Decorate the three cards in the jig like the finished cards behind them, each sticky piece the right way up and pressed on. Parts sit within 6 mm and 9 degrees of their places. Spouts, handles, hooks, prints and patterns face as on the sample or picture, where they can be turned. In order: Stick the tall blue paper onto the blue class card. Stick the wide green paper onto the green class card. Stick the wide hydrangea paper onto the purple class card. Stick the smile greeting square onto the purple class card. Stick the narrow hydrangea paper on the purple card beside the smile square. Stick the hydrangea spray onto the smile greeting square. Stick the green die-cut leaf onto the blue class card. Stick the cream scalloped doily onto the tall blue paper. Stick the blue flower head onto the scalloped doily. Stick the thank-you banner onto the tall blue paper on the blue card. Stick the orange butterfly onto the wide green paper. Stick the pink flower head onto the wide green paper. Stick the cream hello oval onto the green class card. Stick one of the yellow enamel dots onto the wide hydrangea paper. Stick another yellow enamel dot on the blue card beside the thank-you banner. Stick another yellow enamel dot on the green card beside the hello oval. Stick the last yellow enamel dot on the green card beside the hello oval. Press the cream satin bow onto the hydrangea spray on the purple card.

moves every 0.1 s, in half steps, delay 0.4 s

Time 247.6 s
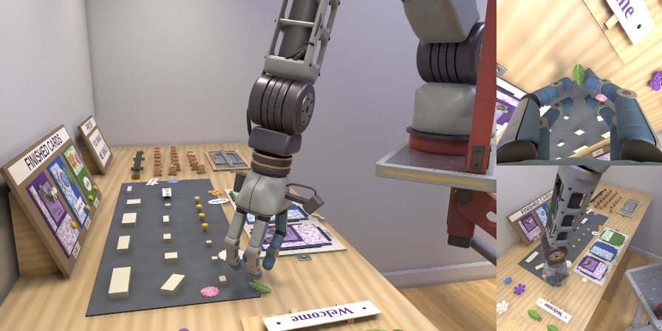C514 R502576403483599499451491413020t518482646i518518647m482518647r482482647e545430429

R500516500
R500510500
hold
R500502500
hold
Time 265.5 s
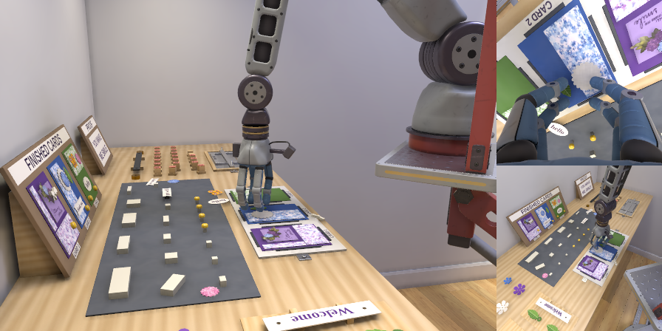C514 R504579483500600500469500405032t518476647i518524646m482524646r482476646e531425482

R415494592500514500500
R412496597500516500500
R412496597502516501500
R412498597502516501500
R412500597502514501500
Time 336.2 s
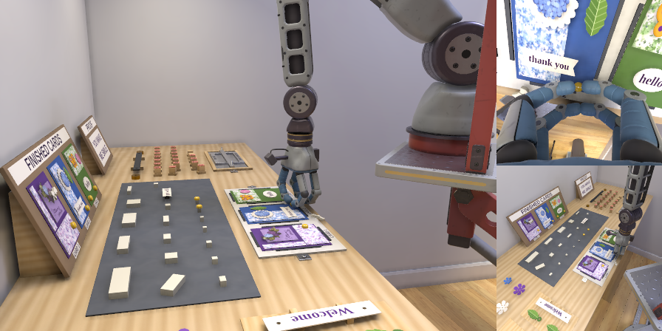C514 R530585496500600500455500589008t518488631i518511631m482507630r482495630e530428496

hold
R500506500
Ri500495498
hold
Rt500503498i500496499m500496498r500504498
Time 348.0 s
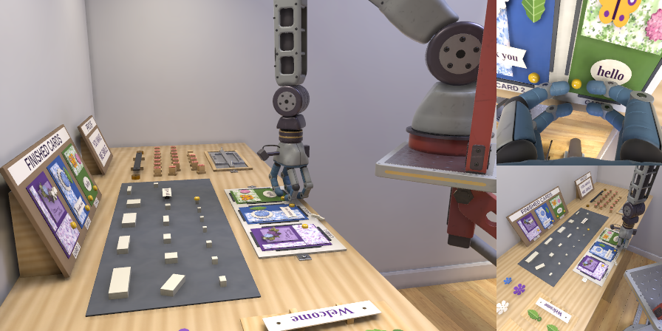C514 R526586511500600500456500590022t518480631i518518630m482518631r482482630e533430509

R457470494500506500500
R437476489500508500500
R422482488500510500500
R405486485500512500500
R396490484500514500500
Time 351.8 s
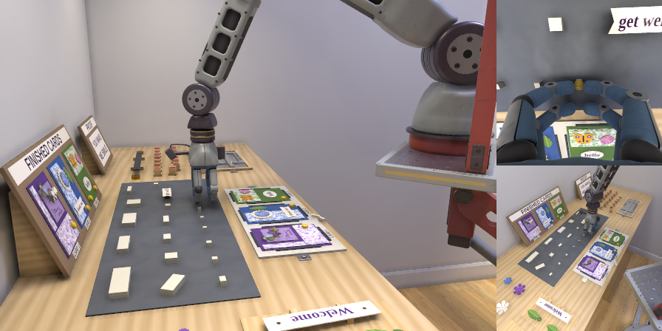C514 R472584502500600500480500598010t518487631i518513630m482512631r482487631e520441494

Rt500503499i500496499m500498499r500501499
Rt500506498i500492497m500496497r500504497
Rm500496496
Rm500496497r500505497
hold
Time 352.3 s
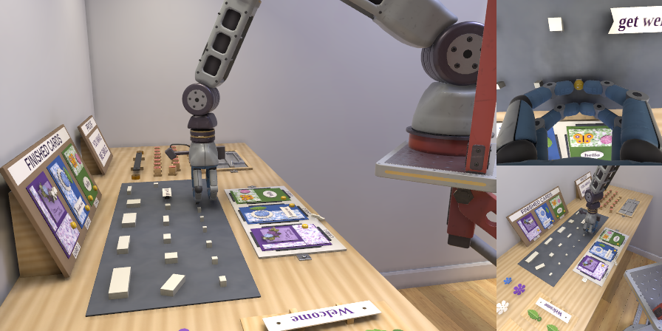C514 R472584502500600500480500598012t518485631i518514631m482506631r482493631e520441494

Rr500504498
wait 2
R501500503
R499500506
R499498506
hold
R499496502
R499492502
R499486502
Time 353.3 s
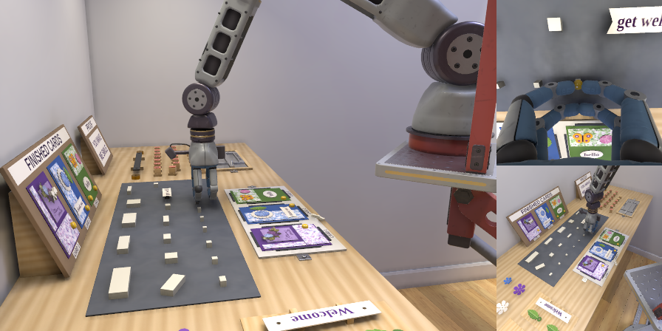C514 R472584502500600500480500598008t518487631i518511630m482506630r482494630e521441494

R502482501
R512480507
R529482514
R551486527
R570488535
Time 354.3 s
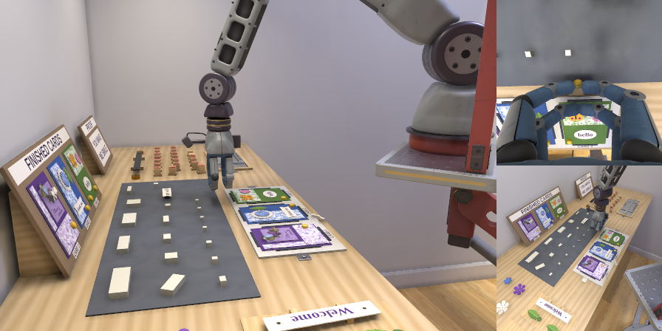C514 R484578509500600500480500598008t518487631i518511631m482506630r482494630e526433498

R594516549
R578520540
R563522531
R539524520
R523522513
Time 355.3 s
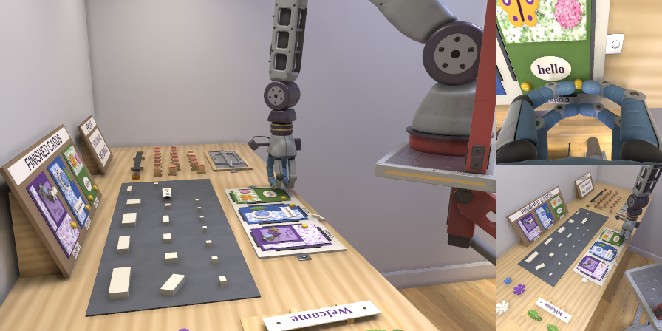C514 R522585529500600500480500598008t518487631i518511631m482506630r482494630e538429520

R501506503
R502512504
R502510504
hold
hold
Rt500503499i500497499m500498499r500502499
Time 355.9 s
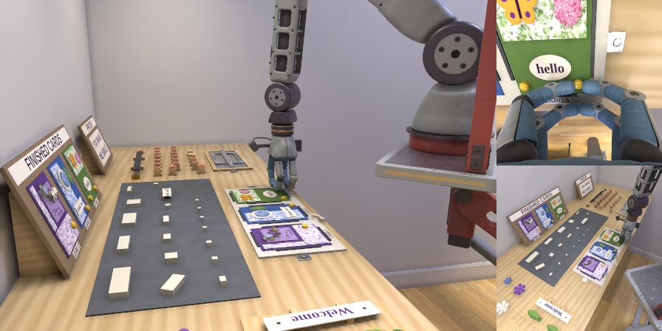C514 R522585529500600500480500598008t518487631i518511631m482506630r482494630e537430520

Rt500501500i500499500m500499500r500501500
Rt500499500i500501500m500501500r500499500
hold
R500500500t500498500i500502500m500501499r500499499
Ri500502500m500501499r500499499
Rt500495500i500506500m500505500r500495500
Rt500494500i500506500m500510501r500490501
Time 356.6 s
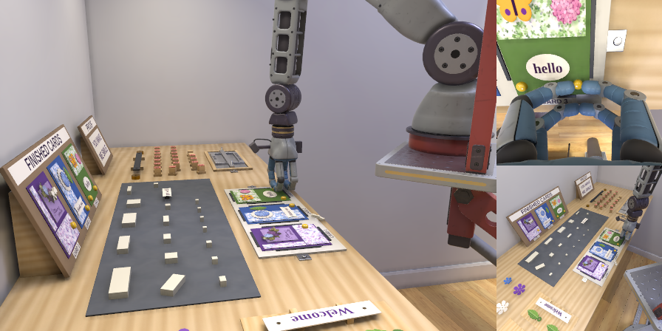C514 R523586529500600500480500598009t518487630i518511631m482507630r482493630e537431521

Rt500497500m500510501
hold
R500498500t500501500
R500492500
R500486500t500501500
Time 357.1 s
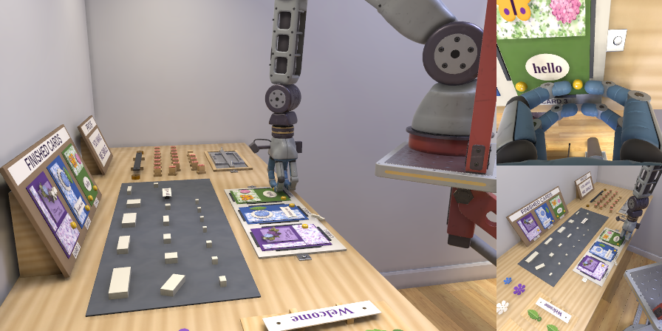C514 R523586529500600500480500598019t518481630i518516630m482512630r482488630e537431521

R500482500
R500480500
hold
hold
hold
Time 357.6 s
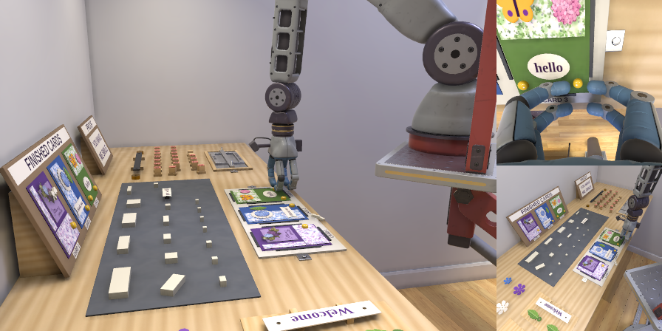C514 R523585529500600500480500598021t518481630i518519631m482518631r482482631e538430520

hold
R500498500
R503490499e505490499
R504476498e513478494
R506458497e520464489
R504448498e528454484
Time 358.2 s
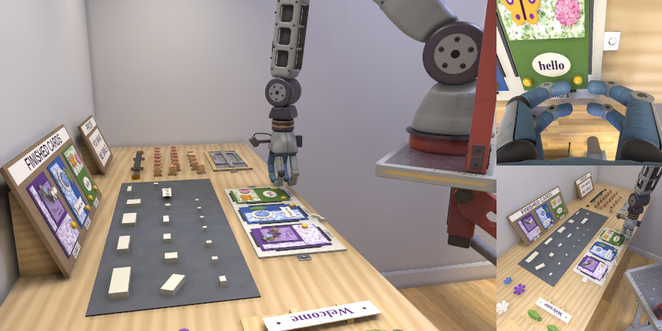C514 R523582529500600500480500598021t518482630i518519631m482518631r482482631e540427519

R504444498e530454485
R500450500e527460485
R500454500e525462484
R497458501e524468486
R494468503e519478490
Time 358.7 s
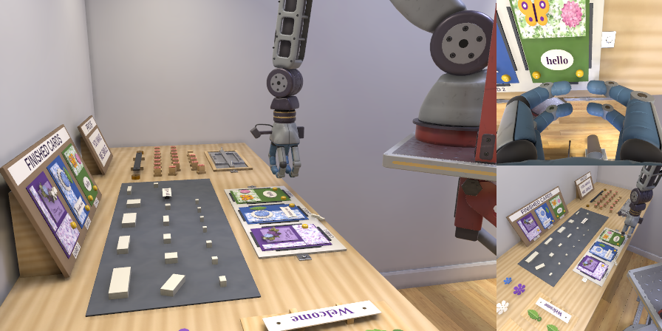C514 R524574529500600500480500598021t518482630i518519631m482518631r482482631e544420517

R493480505e511488493
R493494505
hold
hold
hold
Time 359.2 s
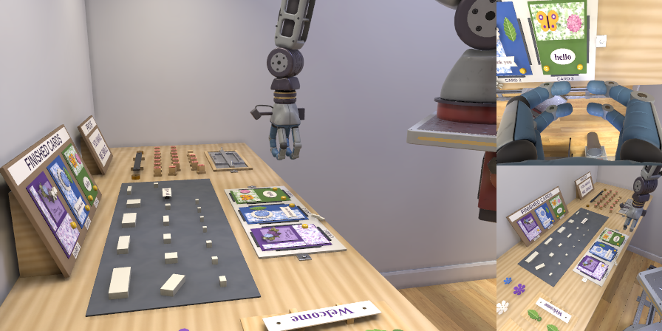C514 R524563529500600500480500598021t518482630i518519631m482518631r482482631e550411513

R501496498500494500500t500499500m500501500r500499500
R501492494498488499500t500496500i500504500m500504500r500495500
R505490487498480499500t500492500i500508500m500508500r500492500
R508490477500474500500t500492501i500508500m500508500r500492500
R515492462500468500500t500495500
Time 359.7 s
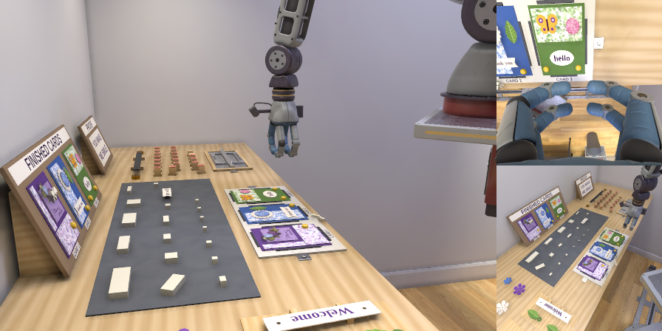C514 R523562529500600500480500598021t518482630i518519631m482518631r482482631e550411513

R521492447500468500500
R525496432500468500500
R529500417500466500500
R534508404500466500500
R537512403499468502500
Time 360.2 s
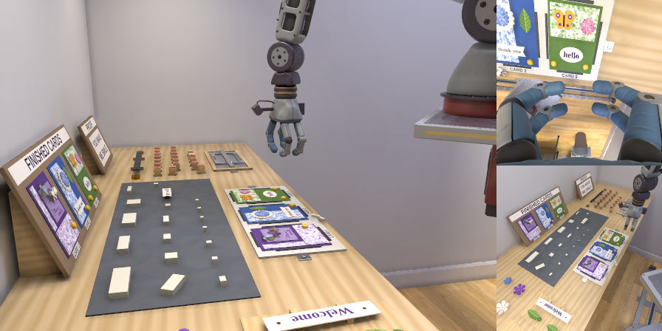C514 R524560525500600500462500593037t518473631i518526631m482527631r482474631e551409510

R528512426499478502500
R517510459500488500500
R508508474500492500500
R507508476499494502500
R510508478502494501500
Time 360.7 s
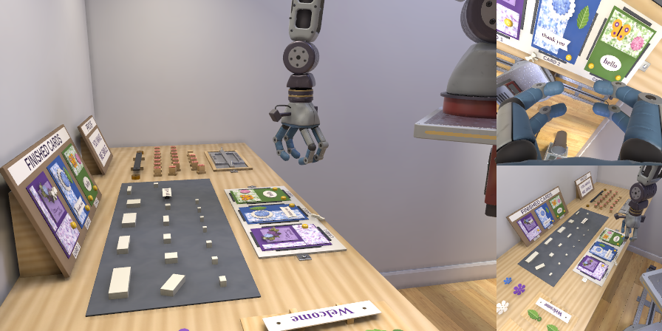C514 R532561503500600500437500578039t518472630i518527631m482528631r482473631e548406497

R509508480502494501500
R509508480502492501500
R507508479503492502500
R507508479504494500500
R513520466505488503500
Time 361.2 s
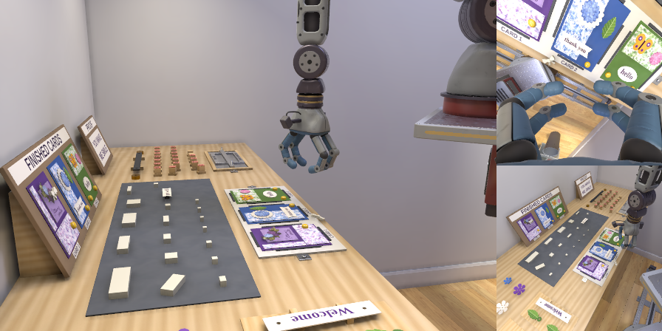C514 R535563495499600500431499572039t518472630i518527631m482528631r482473631e545407492

R522540446507476508500
R523556439509470512500
R517558454508472514500
R511552476506478513500
R506538490506482513500
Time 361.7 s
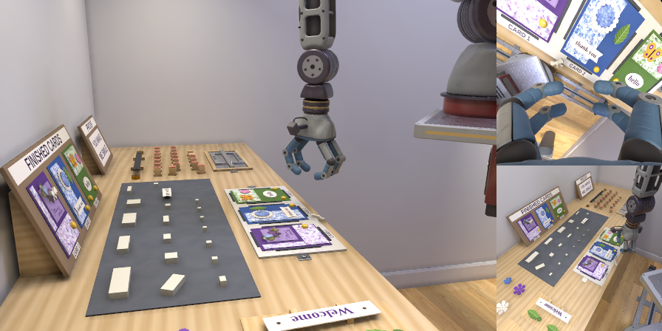C514 R537566489497600503426496567039t518472630i518527631m482528631r482473631e542410486

R502522497
R501508498502496504500
hold
hold
hold
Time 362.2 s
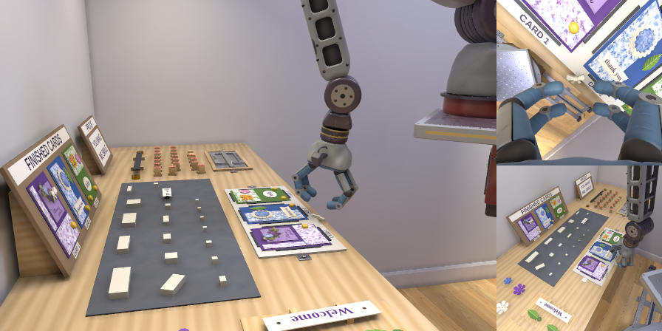C514 R541579479485599508414483549039t518472630i518527631m482528631r482473631e530425475

R499512502
R499524502
R500528500
R500522500
R500516500
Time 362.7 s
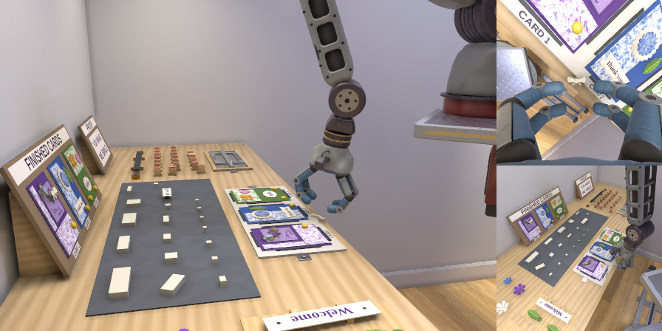C514 R541580479483598509414481547039t518472630i518527631m482528631r482473631e529427474

R500510500
hold
R500502500
hold
hold
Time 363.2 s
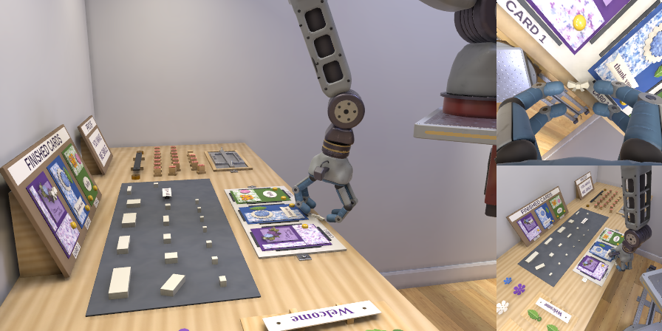C514 R541586479484598509414481547039t518472630i518527631m482528631r482473631e526433474

Rt500504500i500498500m500498500r500502500
Rt500507500i500495500m500495500r500505500
Rt500510500i500491500m500491500r500509500
Rt500509500i500490500m500490500
Rt500498500i500500499m500495500r500505500
Rt500496499i500498499m500500499r500501500
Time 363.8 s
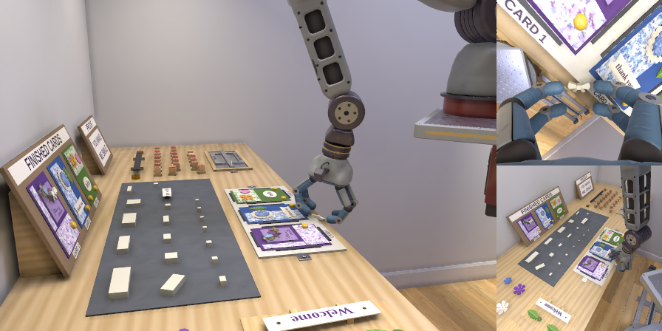C514 R541587479483598509414481547039t518473630i518527631m482528631r482473631e526434474

Rt500498498i500495497m500498498r500503498
R500500500t500503498i500491497m500494497r500506497
hold
Rt500505499m500495499r500505499
Rt500507498i500492498m500496499r500504499
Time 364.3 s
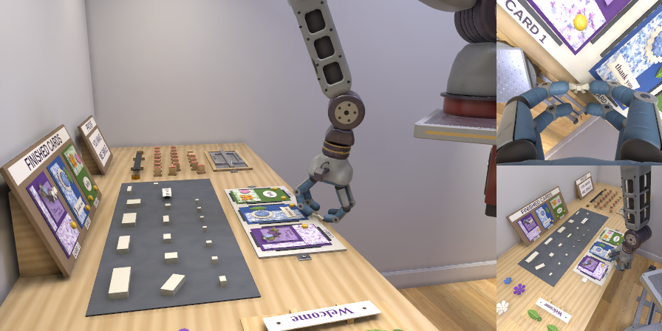C514 R541586479483598509414481547028t518478631i518522631m482518630r482482631e526434474

Ri500492498m500496499r500504499
Rt500507497i500491497r500504499
hold
R500498500
R500496500t500505498i500493497m500500501r500499501
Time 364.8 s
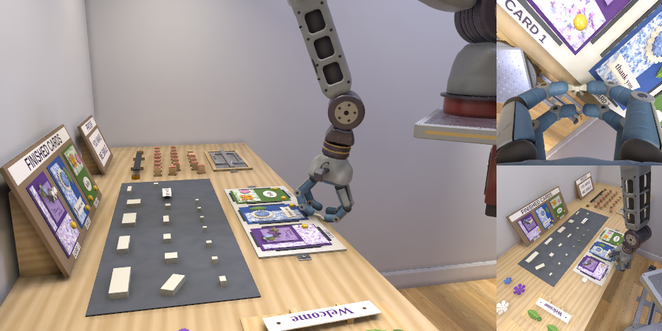C514 R541586479483598509414481547024t518478631i518518630m482511628r482488628e526434474

R500492500t500504498i500494498m500501501r500498501
R500488500t500503499i500496499m500502502r500497502
R500480500497500494500t500502499i500497499m500503502r500497502
R495472497493502489500i500498499r500497501
R479470484492512486500m500503501r500497501
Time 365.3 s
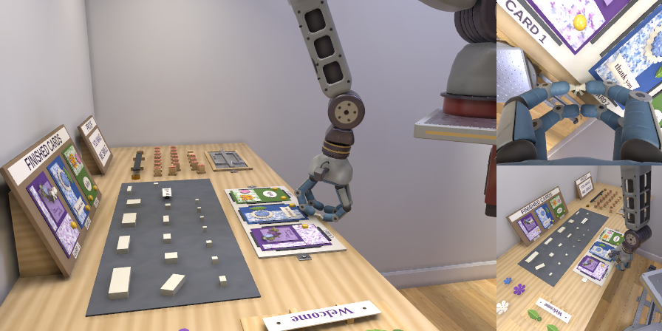C514 R541586479483598509414481547020t518480630i518516630m482509627r482492627e526434474

R466474467492526486500t500501499i500499500
R455484454492536486500
R452490452491542488500
R446496446492548491500t500503499i500497499m500499500r500501500
R440500440496556495500t500504498i500496498m500497499r500503499
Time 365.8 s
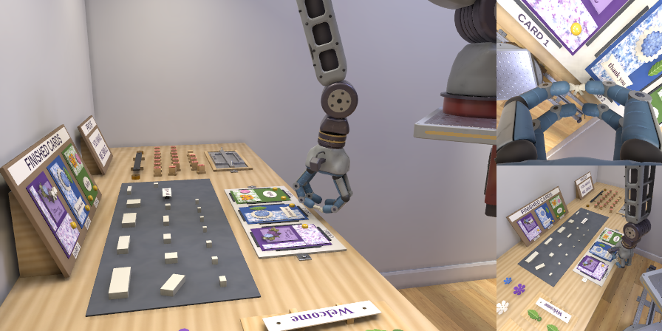C514 R539581478490599506414488550020t518480631i518516630m482512629r482488629e530426475

R436508434498560499500i500495498
R441512439499560502500
R449516448500554500500
R464518466503542499500i500497499m500501500r500499500
R479518481503530499500t500503498
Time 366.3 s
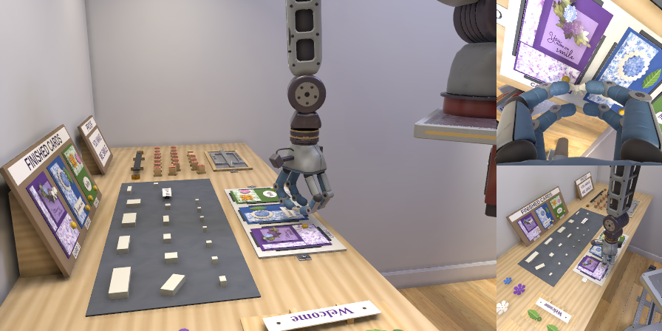C514 R529578467500600501435499576020t518480631i518516631m482513630r482487630e533422465

R491510492502518501500t500502499i500498500r500498501
Rm500502501
hold
Ri500498499
Rr500499500
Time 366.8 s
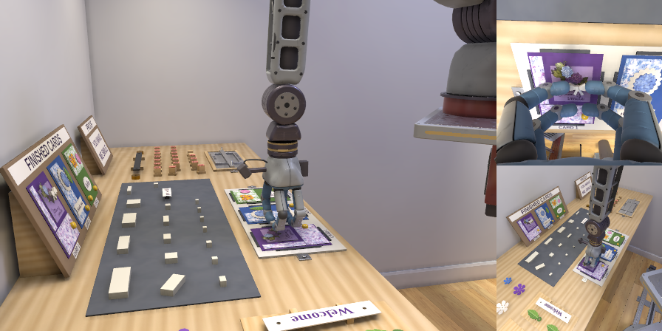C514 R516582454500600500477500597020t518480630i518516630m482511629r482489629e531427456

hold
hold
R497504501500506500500t500503498i500497498m500499499r500501499
R495508501500512500500i500496498
R497510501t500505498i500494498m500496499r500504499
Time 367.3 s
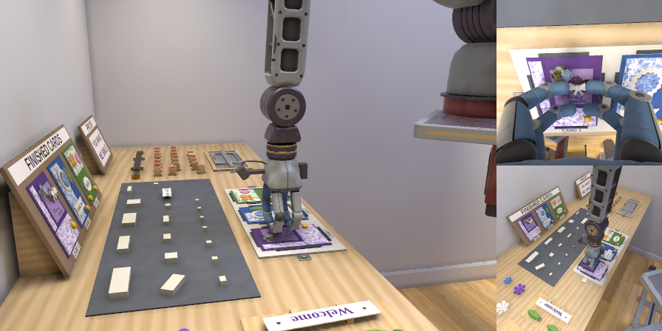C514 R516583453500600500480500598020t518480631i518516631m482513630r482487630e531427456

R497510501500504500500t500506498i500493498m500496499r500504499
hold
Rm500499500r500501500
R500504500t500504499i500495499m500501501r500499501
Rt500503499i500496499m500502501r500498501
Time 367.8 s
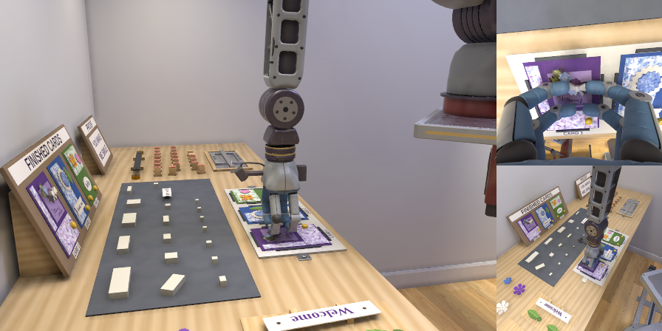C514 R515584453500600500485500599020t518480631i518516630m482512629r482488629e530428456

Rt500502500i500497500
R500502500t500501500i500499500m500500499r500500499
Rt500499500i500500499
Ri500500499
R500500500t500498500i500500499m500501500r500499500
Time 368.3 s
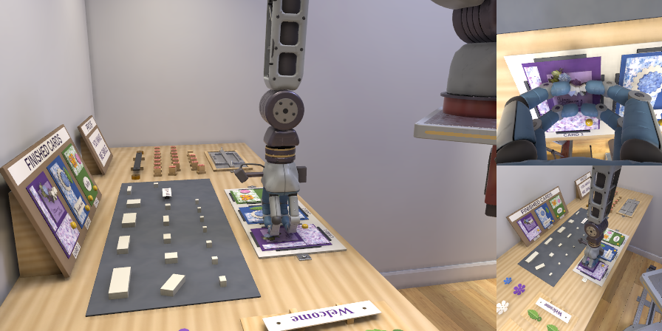C514 R515585453500600500486500599019t518481630i518516631m482510629r482490629e530429456

Rt500498500
R500498500t500496500i500503499m500504500r500497500
Rt500494500i500506500m500509501r500491501
Rt500493501i500509500m500514502r500486502
Rt500495502m500513502r500487502
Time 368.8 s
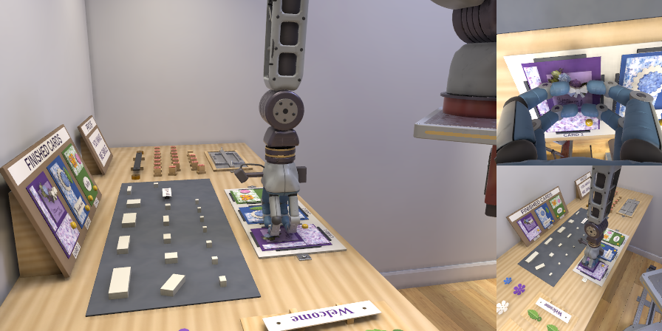C514 R515585453500600500486500599022t518480630i518518631m482510628r482490628e530429456

Rt500499501
Rt500501500
R504500500500492500500
R508500502500484500500r500499500
R511500501500480500500
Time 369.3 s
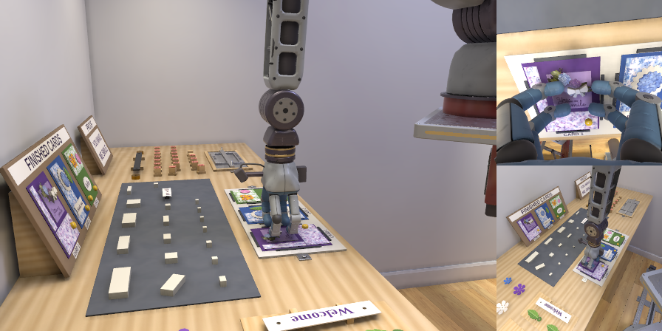C514 R515584453500600500486500599036t518472631i518524630m482521630r482479630e530429456

R508500502500480500500
R506500501
hold
hold
hold
